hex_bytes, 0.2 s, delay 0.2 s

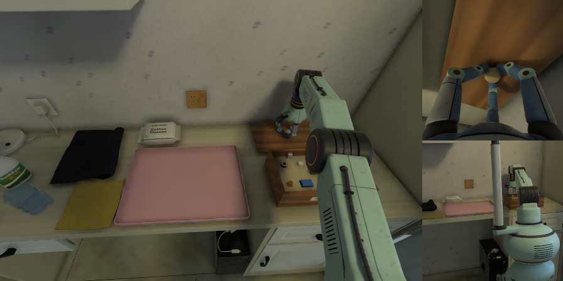R 333 589 622, 0 100 1, -5 -1 100, 17, tips 0 -17 145, 14 8 145, -14 9 145. Base. Head -3 46. Camera 617, 0 72 70, 100 0 0

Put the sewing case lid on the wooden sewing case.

7F87BD656800800800FCB800800800800800800800800800800800800800800
